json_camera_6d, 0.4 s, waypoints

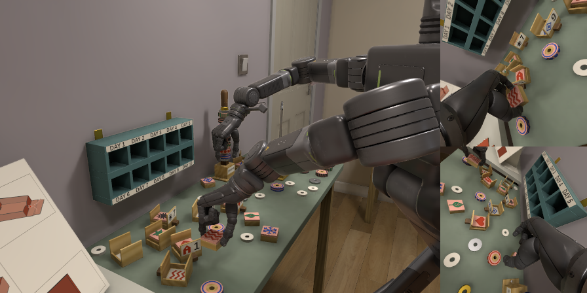R 23 34 1120, 1 96 29, -78 19 -59, 35, tips 15 13 124, 15 81 126, 6 43 74, -10 40 66, -22 39 59. L -15 210 748, -15 99 2, 84 14 -52, 24, tips 15 -20 124, 16 -74 125, 6 -45 63, -10 -42 56, -22 -42 51. Base. Camera 499, -1 -96 -29
{"right": {"position": [0.023, 0.034, 1.120], "rotation": [0.622, 0.219, -0.751, -0.783, 0.191, -0.593], "gripper": 0.035, "thumb": [0.015, 0.013, 0.124], "index": [0.015, 0.081, 0.126], "middle": [0.006, 0.043, 0.074], "ring": [-0.010, 0.040, 0.066], "little": [-0.022, 0.039, 0.059]}, "left": {"position": [-0.015, 0.210, 0.748], "rotation": [0.515, 0.061, 0.855, 0.844, 0.143, -0.518], "gripper": 0.024, "thumb": [0.015, -0.020, 0.124], "index": [0.016, -0.074, 0.125], "middle": [0.006, -0.045, 0.063], "ring": [-0.010, -0.042, 0.056], "little": [-0.022, -0.042, 0.051]}, "base": [0.000, 0.000, 0.000]}

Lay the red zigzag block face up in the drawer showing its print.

{"right": {"position": [0.023, 0.033, 1.120], "rotation": [0.622, 0.220, -0.752, -0.783, 0.190, -0.592], "gripper": 0.035, "thumb": [0.014, 0.012, 0.124], "index": [0.015, 0.081, 0.126], "middle": [0.006, 0.044, 0.073], "ring": [-0.010, 0.040, 0.065], "little": [-0.021, 0.039, 0.059]}, "left": {"position": [-0.048, 0.215, 0.731], "rotation": [0.833, 0.150, 0.533, 0.491, 0.245, -0.836], "gripper": 0.009, "thumb": [0.016, -0.034, 0.121], "index": [0.017, -0.060, 0.122], "middle": [0.006, -0.045, 0.063], "ring": [-0.010, -0.042, 0.056], "little": [-0.022, -0.042, 0.051]}, "base": [0.000, 0.000, 0.000]}
